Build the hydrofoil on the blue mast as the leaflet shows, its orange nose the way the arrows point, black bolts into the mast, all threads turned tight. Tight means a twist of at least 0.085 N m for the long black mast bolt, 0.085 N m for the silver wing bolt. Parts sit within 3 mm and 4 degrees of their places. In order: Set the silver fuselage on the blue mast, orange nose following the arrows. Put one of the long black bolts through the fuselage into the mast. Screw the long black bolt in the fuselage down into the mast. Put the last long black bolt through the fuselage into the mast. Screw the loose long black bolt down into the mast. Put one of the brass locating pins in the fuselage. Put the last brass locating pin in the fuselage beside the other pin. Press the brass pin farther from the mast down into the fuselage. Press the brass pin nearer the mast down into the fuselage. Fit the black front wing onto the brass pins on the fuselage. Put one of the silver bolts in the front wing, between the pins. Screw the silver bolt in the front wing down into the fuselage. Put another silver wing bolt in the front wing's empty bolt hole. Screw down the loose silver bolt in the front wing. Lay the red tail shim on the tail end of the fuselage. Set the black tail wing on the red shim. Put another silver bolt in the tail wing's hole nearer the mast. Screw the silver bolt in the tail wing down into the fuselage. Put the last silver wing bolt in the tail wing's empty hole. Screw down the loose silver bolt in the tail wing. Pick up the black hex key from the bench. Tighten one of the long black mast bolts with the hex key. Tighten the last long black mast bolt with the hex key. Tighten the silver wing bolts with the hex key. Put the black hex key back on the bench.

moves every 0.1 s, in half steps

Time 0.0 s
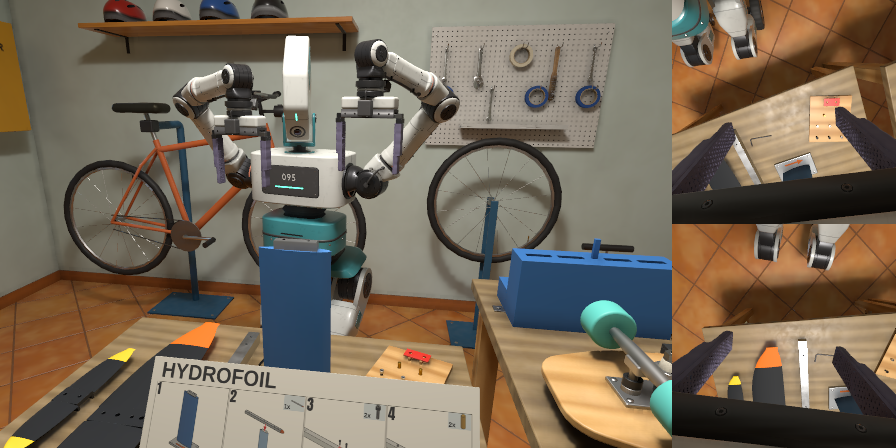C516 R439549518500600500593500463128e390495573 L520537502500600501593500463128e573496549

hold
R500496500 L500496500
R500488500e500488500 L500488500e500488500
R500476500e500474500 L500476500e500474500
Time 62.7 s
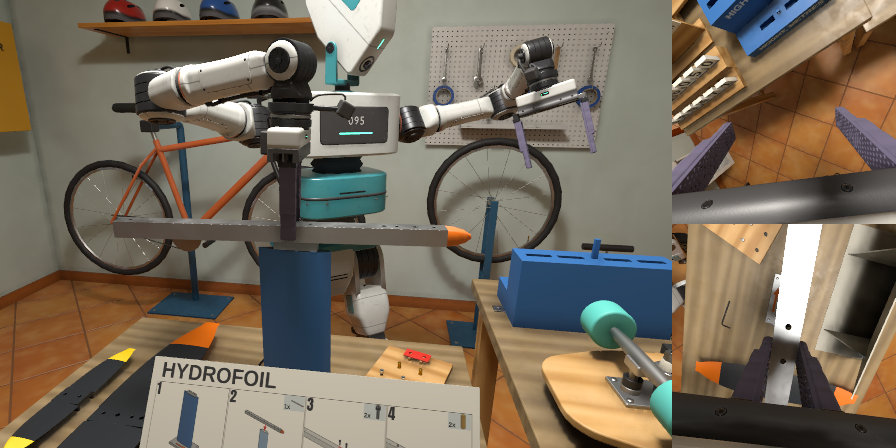C516 R482551412497600500495500400030e419495448 L636529499522594474419533548128e630495586

hold
R496498501500504500500
R494498500500508500500
hold
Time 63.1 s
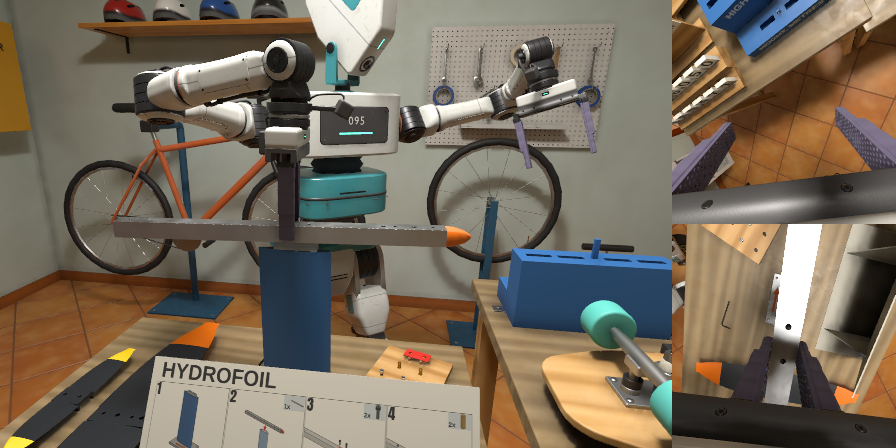C516 R481551412498600500492500400030e418496448 L636529499522594474419533548128e630495586

R497498503500498500500
R497498503500492500500
R499498504
R501498502500502500500
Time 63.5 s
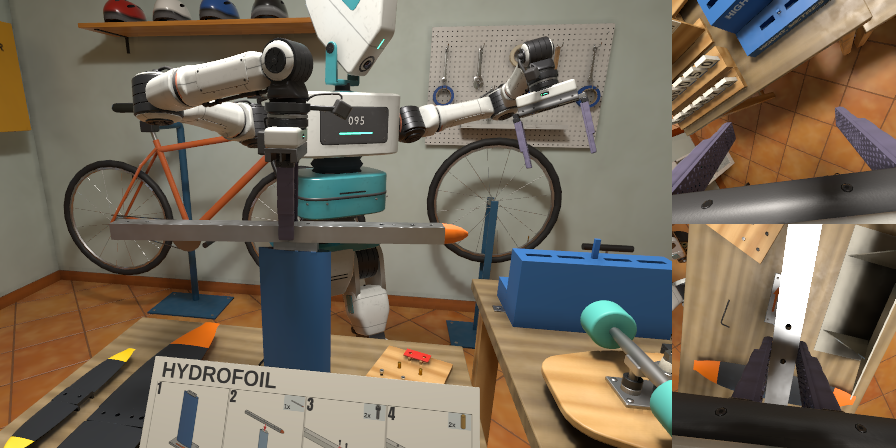C516 R481551412498600500495500400030e417496448 L636529499522594474419533548128e630495586

R503498503500508500500
hold
R504498501
R504498501
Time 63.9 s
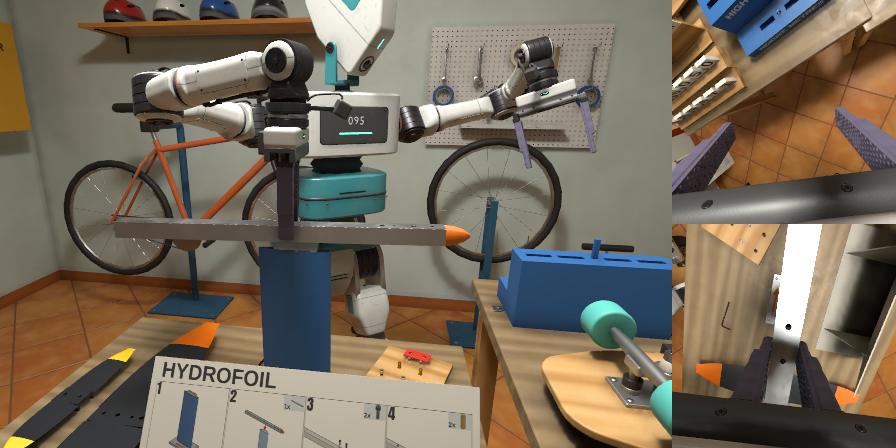C516 R481551412498600500492500400030e417496448 L636529499522594474419533548128e630495586

hold
hold
R504500501502498501500
R504504501
R504508501500496500500
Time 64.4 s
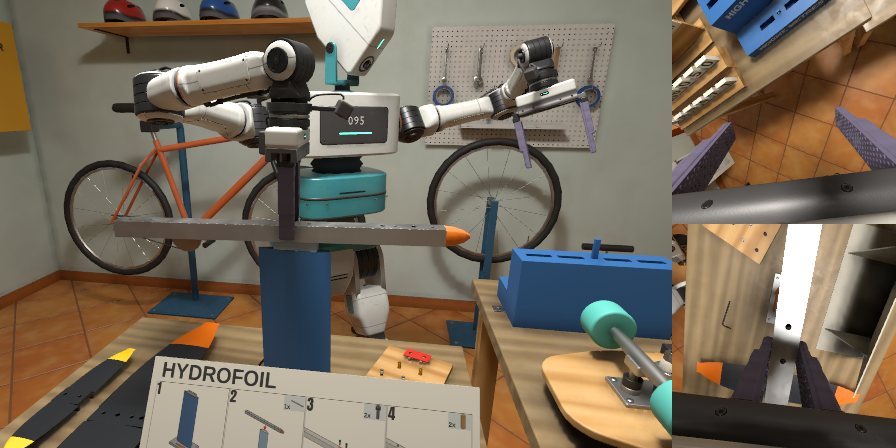C516 R481551412497600500493500400030e418496448 L636529500522594474419533548128e630495586

R504514501
R502518501
R502522501
R502526501
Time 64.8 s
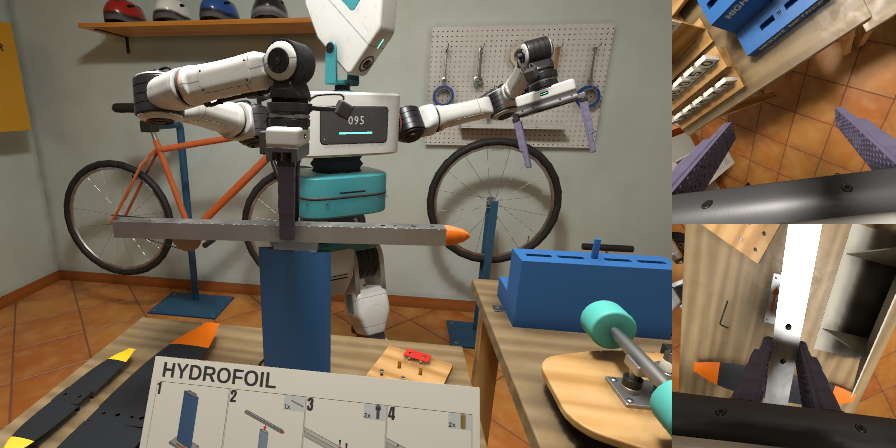C516 R481551412497600498494498400030e418496448 L636529500522594473419533548128e630495586

R502532501
R502496499502500501500
hold
R502496499502500499500
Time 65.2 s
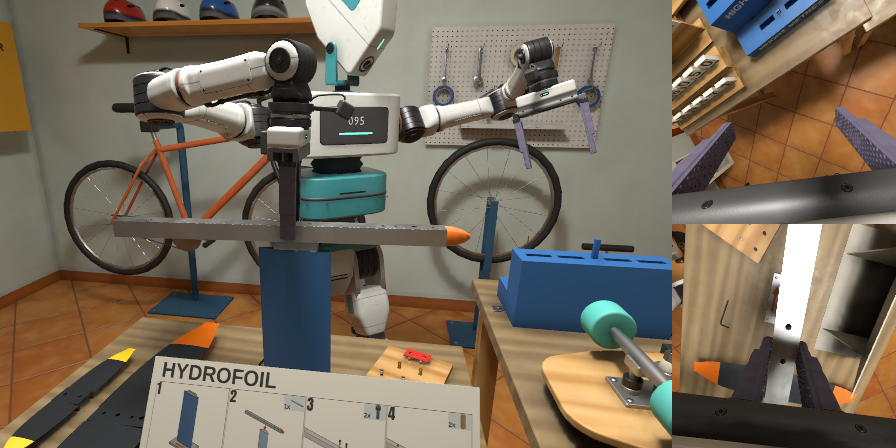C516 R481551412497600499494499400030e418496448 L636530499522594474419533548128e630495586

R500496500
hold
hold
R501492502
R501484502500500500500
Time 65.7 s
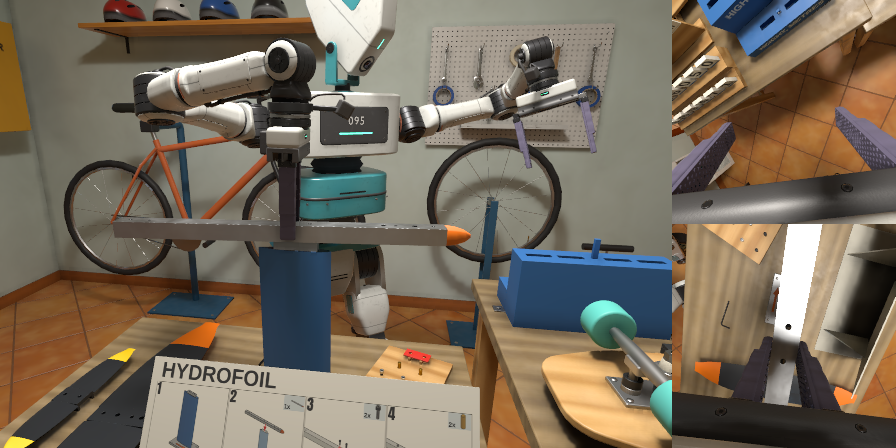C516 R482551412497600500494500400030e418496448 L636529499522594474419533548128e630495586

R500472500
R499464504
R490472522501498498500
R480486540501496498500
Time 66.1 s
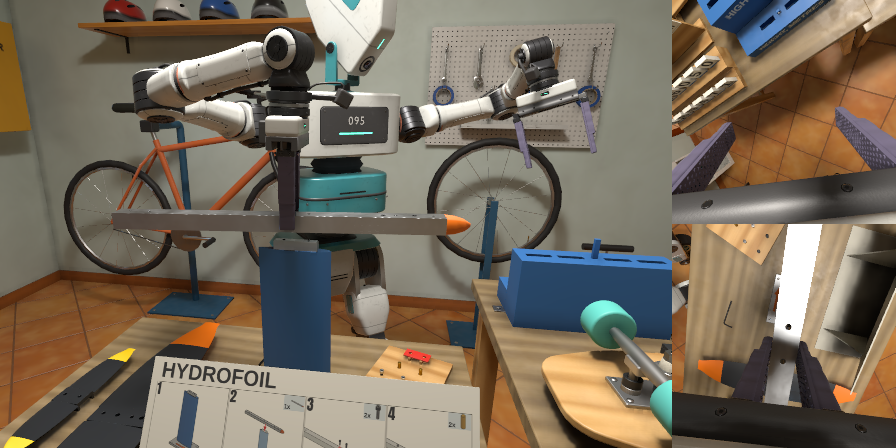C516 R481546414498600500494500400030e417495449 L636529499522594474419533548128e630495586

R476494543501496498500
R479494538501498498500
R490492522501498498500
R497492510
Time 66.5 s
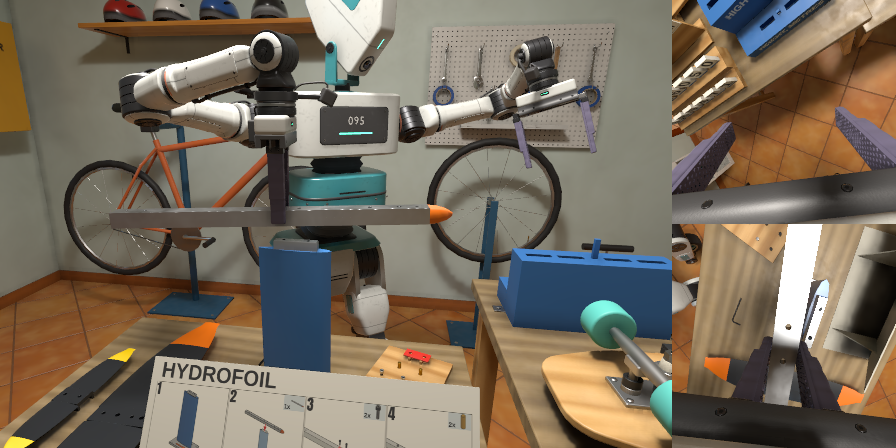C516 R476547421501600500497500400030e410496452 L636529499522594474419533548128e630495586

hold
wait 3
R500494500
hold
R500494500
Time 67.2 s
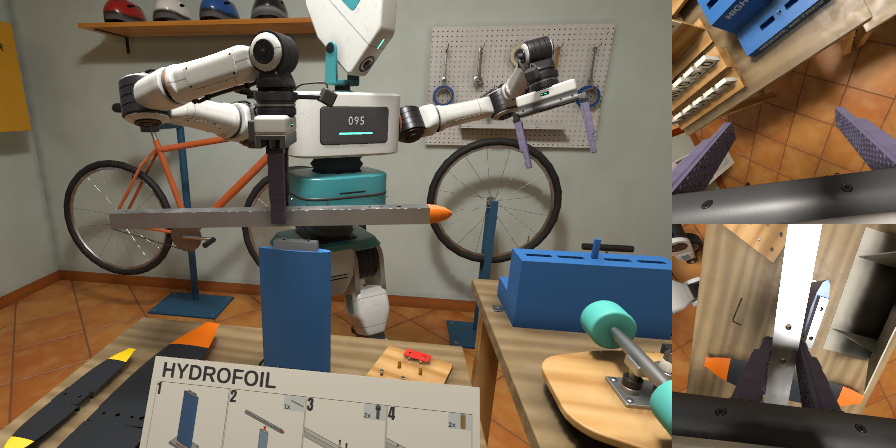C516 R477547421501600500497500400030e410497452 L636529499522594474419533548128e630495586

hold
hold
R507494490499502502500
R513494477499502504500
R518498466501502504500
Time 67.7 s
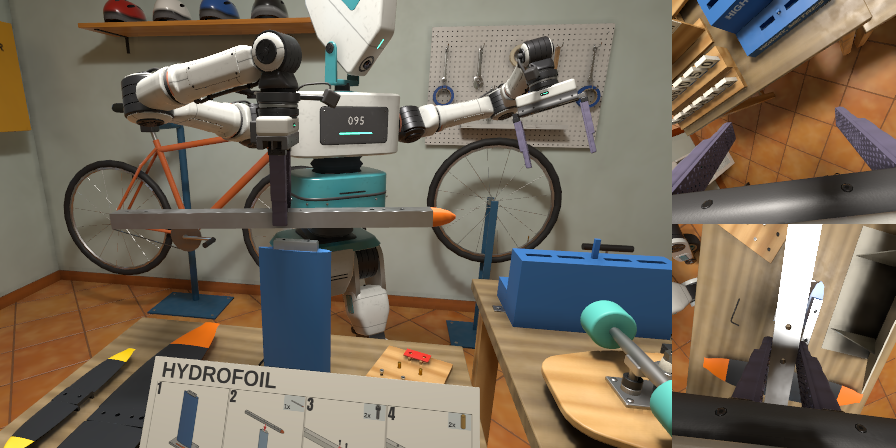C516 R478547419500600500496500400030e412496451 L636529499522594474419533548128e630495586

R519500462499502504500
R515504469
R509504484499502502500
R504502495499502502500
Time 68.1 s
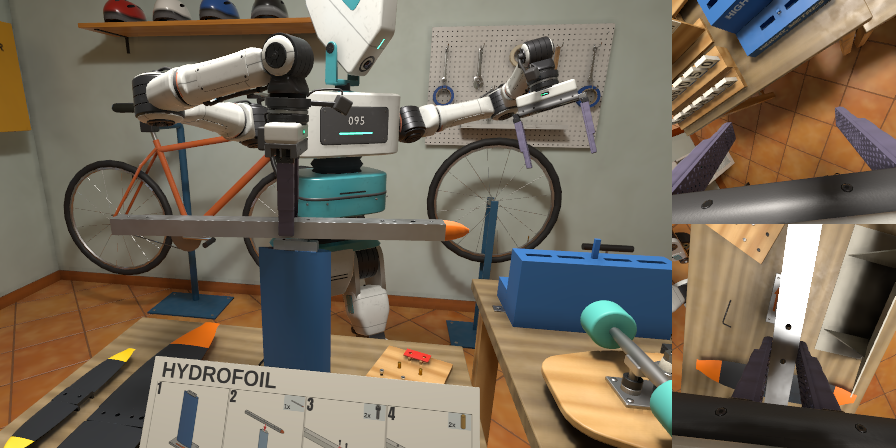C516 R481549412498600501495501400030e418496448 L636529499522594474419533548128e630495586

R502498501
R501496502
hold
hold
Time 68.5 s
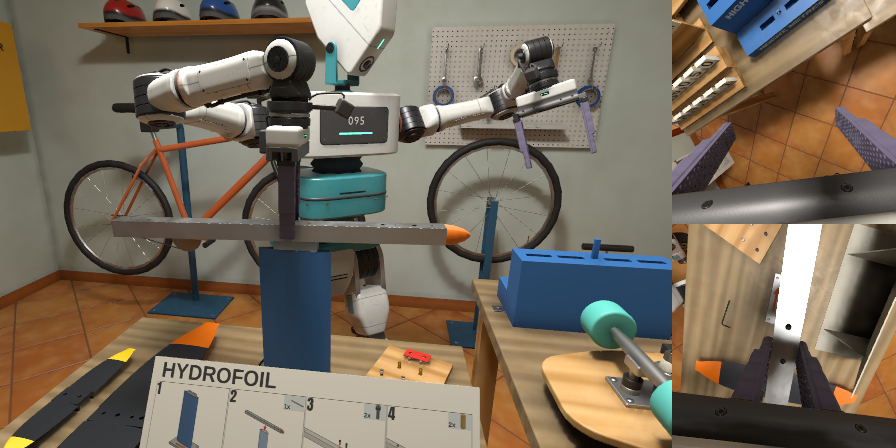C516 R481550412497600500494500400030e418496448 L636529499522594474419533548128e630495586

hold
R499494502
R498498501500500500500
R498504501
R500506500
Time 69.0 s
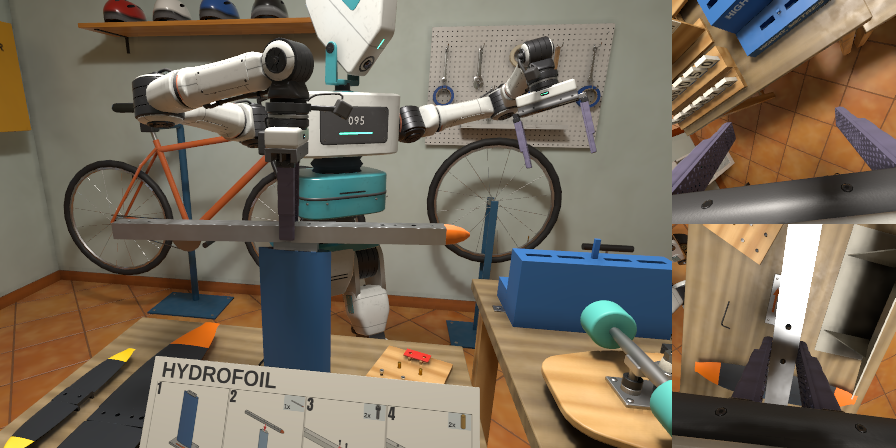C516 R481551412498600500494500400030e418497448 L636529500522594474419533548128e630495586

R500510500e498500501
R500514500e498500501
R498520499e498502501
R498524499
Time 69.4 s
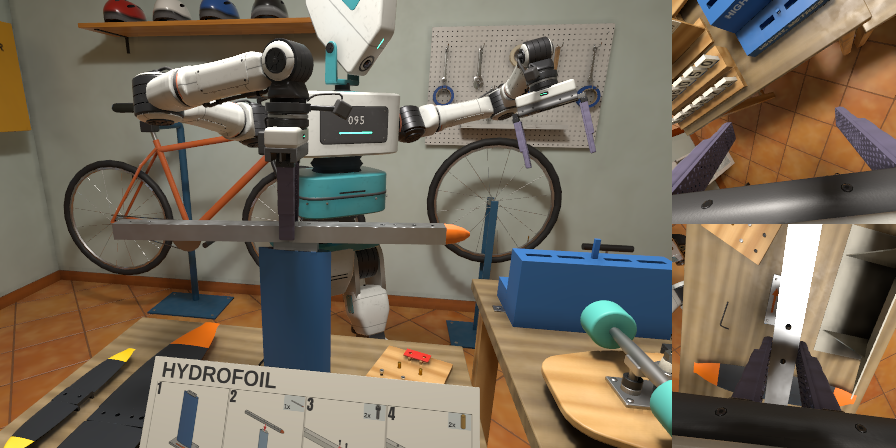C516 R481551412499600499494499400030e417496448 L636529500522594474419533548128e630495586

R501496498502500501500
hold
R500496500
hold
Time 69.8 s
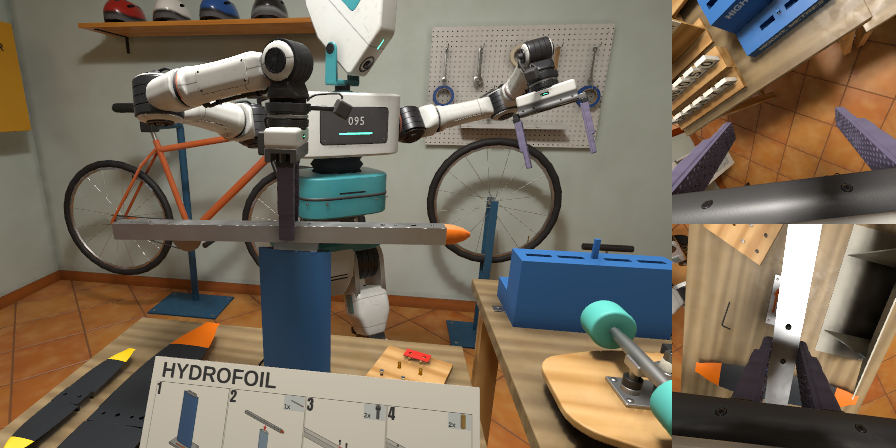C516 R481551412499600500494500400030e418496448 L636529499522594474419533548128e630495586

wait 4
R500498500
hold
R498500499
hold
hold
R499498502501498502500
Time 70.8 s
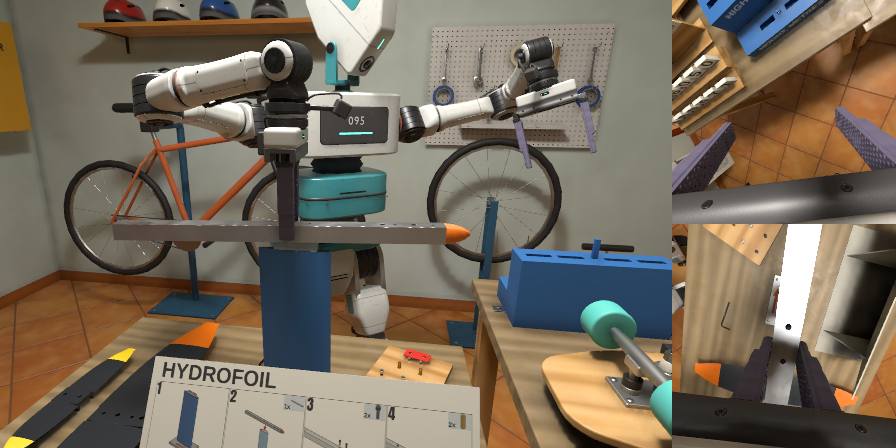C516 R481551412499600500494500400030e417496448 L636529500522594474419533548128e630495586

hold
hold
R502498501499500502500
hold
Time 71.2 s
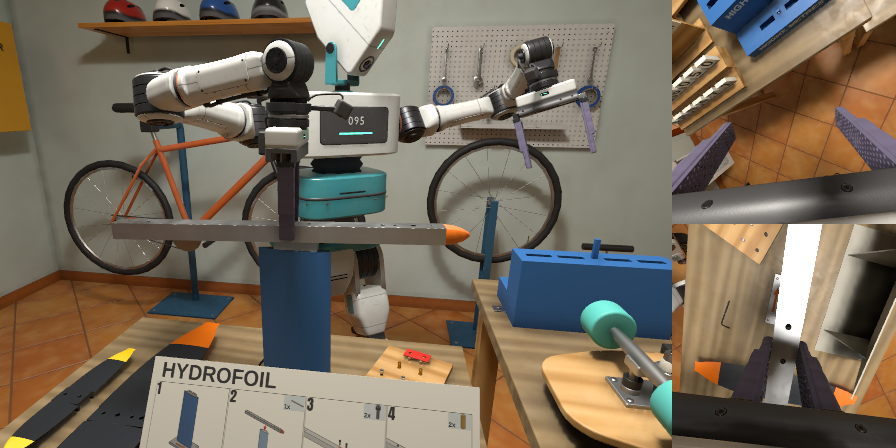C516 R481551412498600500494500400030e418496448 L636529499522594474419533548128e630495586

R502498499
R501498496
hold
R499498498
R497498497
R497498495
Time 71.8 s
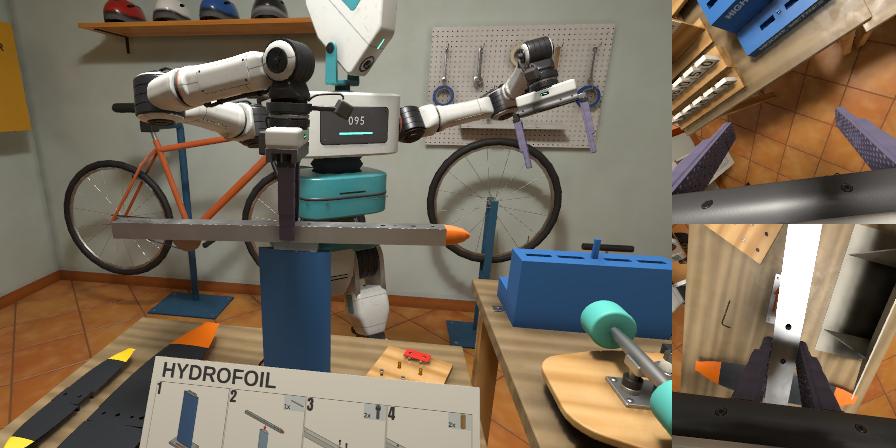C516 R481551412498600500494500400030e418496448 L636529500522594474419533548128e630495586

R495498496
R494498498
R492498498
R494498500
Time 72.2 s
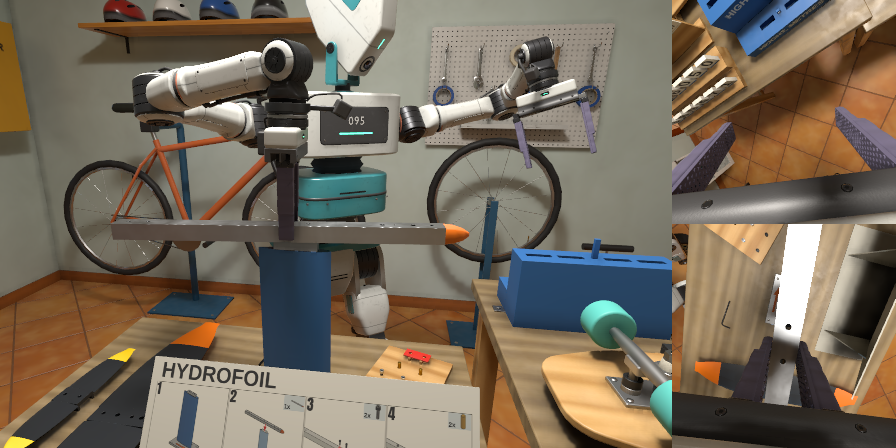C516 R481551412498600500494500400030e417496448 L636529499522594474419533548128e630495586

R496498501
R499498502
R501498502
R505498504
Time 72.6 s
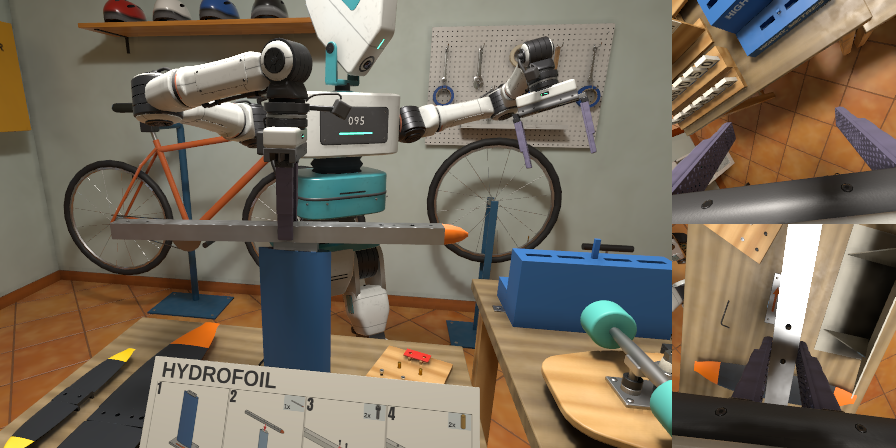C516 R481551412498600500494500400030e417496448 L636529499522594474419533548128e630495586

hold
R507498504
R508498502
R508498500
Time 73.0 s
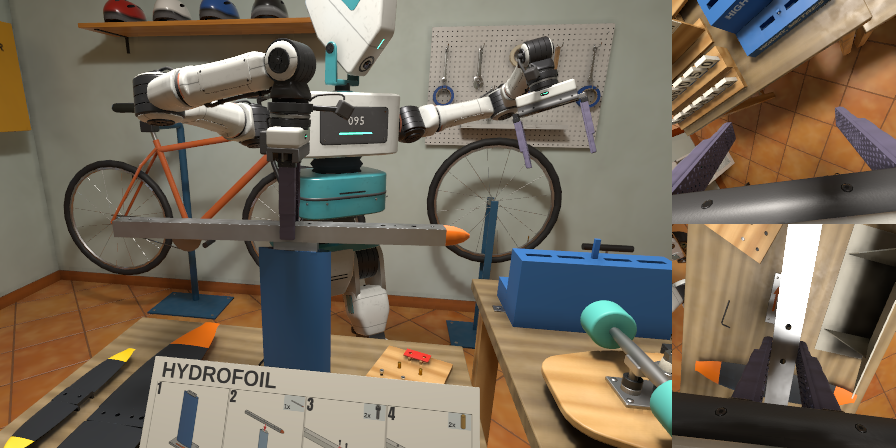C516 R481551413497600500494500400030e418496448 L636529499522594474419533548128e630495586

R505498497
R504498495
R500498494
R498496493
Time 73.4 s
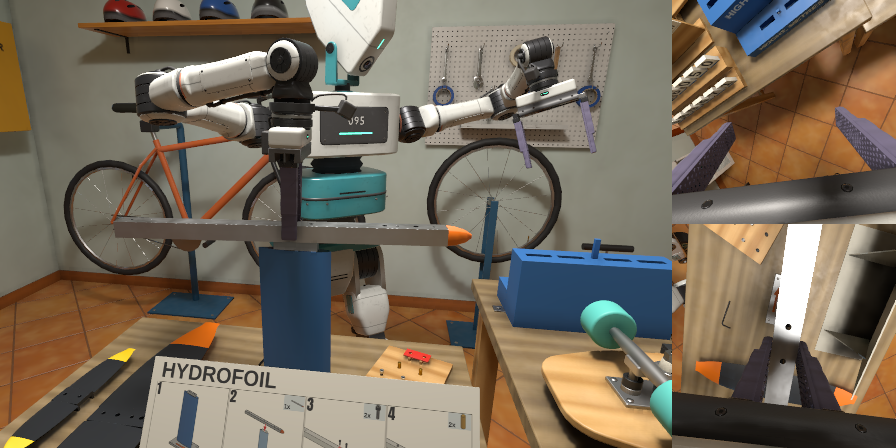C516 R482551412497600500494500400030e419496448 L636529500522594474419533548128e630495586

hold
R495498495
R494498498
R494498500
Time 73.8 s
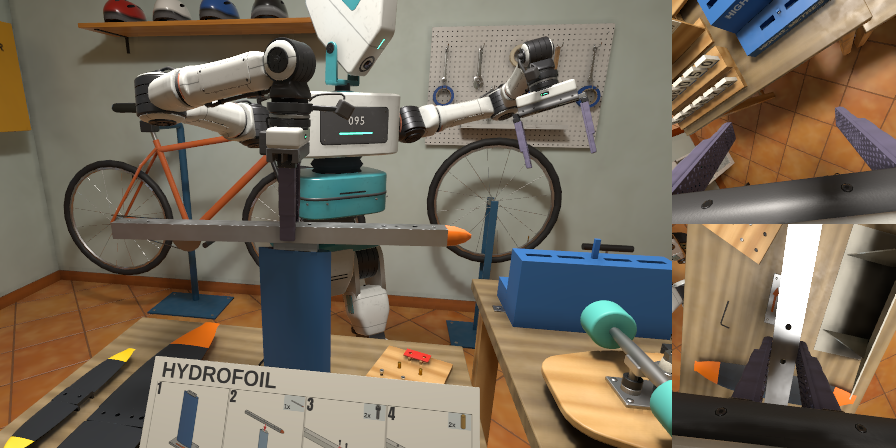C516 R481551411498600500494500400030e419496448 L636529500522594474419533548128e630495586

hold
R496498501
R493498502
hold
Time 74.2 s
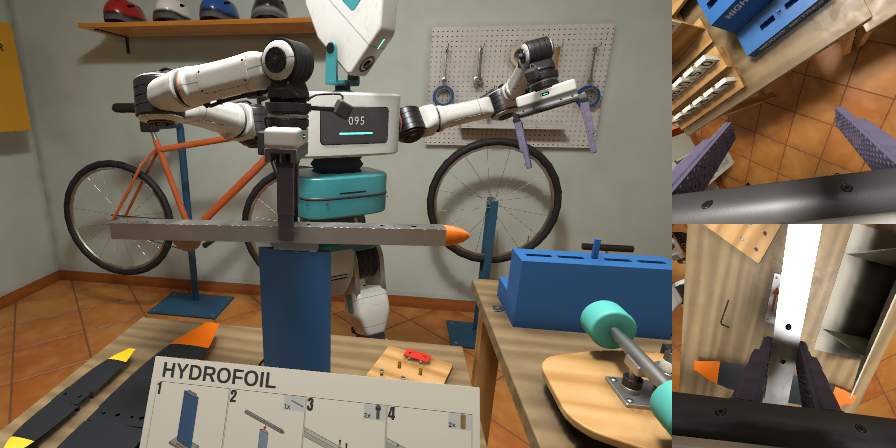C516 R481551411498600500494500400030e418496448 L636529499522594474419533548128e630495586

R497498503
R499498504
hold
R498498506
